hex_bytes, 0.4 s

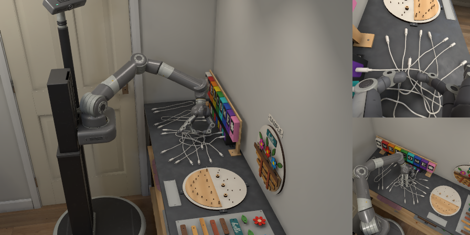R 137 1227 1909, -1 80 -60, -99 -10 -13, 21, tips 0 -23 158, 30 125 157, 0 21 161, -30 124 157. Base. Camera 2144, 0 50 86, 100 1 0

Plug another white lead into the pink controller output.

7C87F087B7F781B80BDCE800800800800800800800800800800800800800800800
